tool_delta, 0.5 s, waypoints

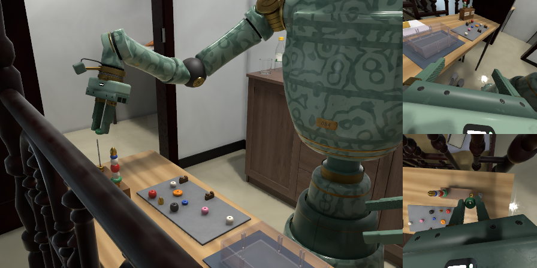R -258 312 849, -23 93 -30, -80 -1 60, 25. L 335 422 599, -84 37 39, 43 2 90, 110. Base. Camera 497, 0 36 93, 100 1 0

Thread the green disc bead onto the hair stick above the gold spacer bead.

R505500523500500500475 L500500499500500501500 B500500500
